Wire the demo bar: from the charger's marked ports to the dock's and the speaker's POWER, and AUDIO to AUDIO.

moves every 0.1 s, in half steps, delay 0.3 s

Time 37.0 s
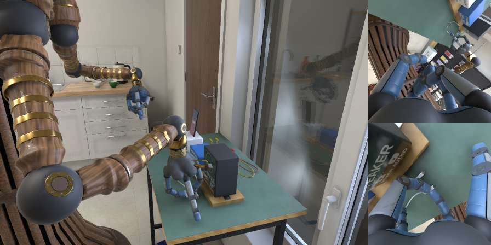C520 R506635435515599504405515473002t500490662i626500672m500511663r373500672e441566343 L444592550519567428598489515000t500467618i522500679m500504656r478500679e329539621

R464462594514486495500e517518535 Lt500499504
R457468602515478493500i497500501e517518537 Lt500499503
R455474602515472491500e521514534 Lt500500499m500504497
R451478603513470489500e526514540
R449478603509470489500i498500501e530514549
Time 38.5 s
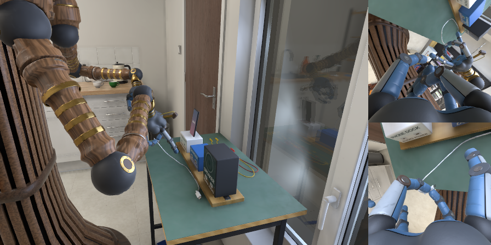C520 R469612510509589545444542429002t500490662i615500677m500511663r379500676e460577377 L444592550519567428598490516000t500466618i522500679m500503657r478500679e329539621

R451472581524478494500e542484538 Lm500504497
R460474568514486497500e526494548 Lt500499501m500504497
R472482547508494497500e508506541 Lt500499502
R482488526e498508526 Lt500499503m500504497
R493494509 Lt500499504
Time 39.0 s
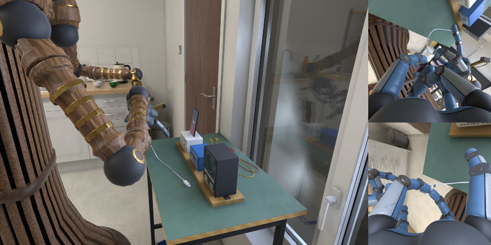C520 R454604535497575566465561429002t500490662i615500677m500511663r379500676e465576386 L444593550519567428598490516000t500468617i522500679m500505656r478500679e329539621

R498496500 Lt500499505
Lt500499503m500504497
R500498498502500500500 Lt500500499m500504497
Lm500504497
hold
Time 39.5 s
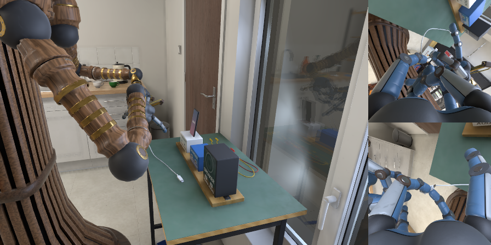C520 R451602540497574568467563430002t500490662i615500677m500511663r379500676e465577393 L444592550519567428598490516000t500466618i522500679m500503656r478500679e329539621

L498500496t500499504m500510493
L499504492
L501508488498500500500m500510492
L504512482496500498500
L506516477
L504518478498498498500
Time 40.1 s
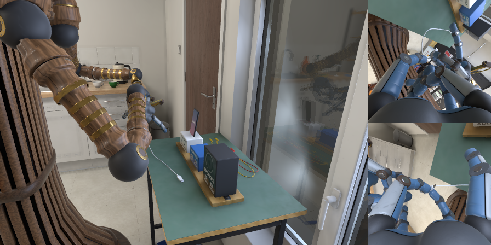C520 R451602540497573568467564430002t500490662i615500677m500511663r379500676e465577392 L444593550519567428598490516000t500467617i522500679m500505656r478500679e329540621

L504516478496498498500t500499502
L504512480e510510497
L503512484
L501510488t500499503
L501506490m500510492
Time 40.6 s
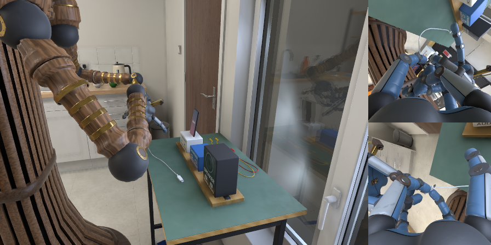C520 R451602540497573568467564430002t500490662i615500677m500511663r379500676e465577392 L446597545520564426598489517000t500467618i522500679m500505655r478500679e330545618

Lt500498504
hold
hold
Li492500499r508500499
Lt500499502m500510492
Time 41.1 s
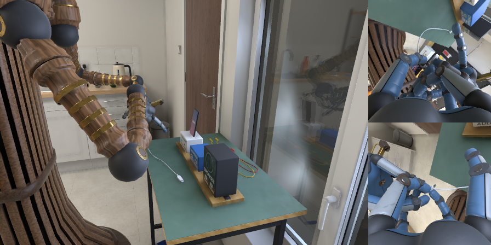C520 R451602540497573568467564430002t500490662i615500677m500511663r379500676e465577392 L447600542520564425598489517000t500467617i522500679m500506655r478500679e331546618

Li492500499r508500499
Li492500499r508500499
Lt500499503i492500499r508500499
hold
Lt500498504i494500498r506500498
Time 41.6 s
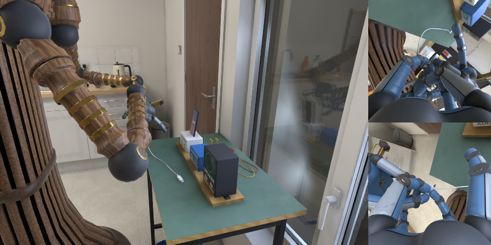C520 R451602540497573568467564430002t500490662i615500677m500511663r379500676e465577392 L447600542520564426598489517000t500467618i515500678m500505655r485500678e331546618

Li491500497r510500496
Li489500495r513500494
Li487500493r514500492
Lt500499502i485501491r516501490
Li486501492
